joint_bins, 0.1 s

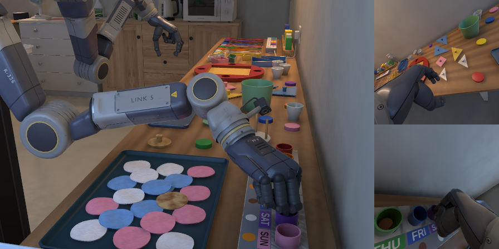R joints -5 34 1 66 -41 -62 52, 662 -268 32, 23 -19 -95, 73 -61 30, 0, tips 21 44 80, 18 48 125, 6 44 75, -10 40 66, -22 39 60. L joints 96 32 -23 107 43 -105 -30, 260 553 142, 0 0 -100, -94 -34 0, 45, tips 16 -17 124, 24 -77 126, 6 -77 125, -10 -41 66, -21 -39 59. Torso joints 546. Base. Camera 621 -814 384, -20 92 -35, 98 21 -1

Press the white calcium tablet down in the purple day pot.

128 128 128 128 128 128 128 0 128 128 128 128 128 128 128 128 128 128 128 128 128 128 128 128 128 128 128 128 128 128 118 128 128 128 128 128 128 128 128 128 128 128 128 128 128 128 128 128 128 128
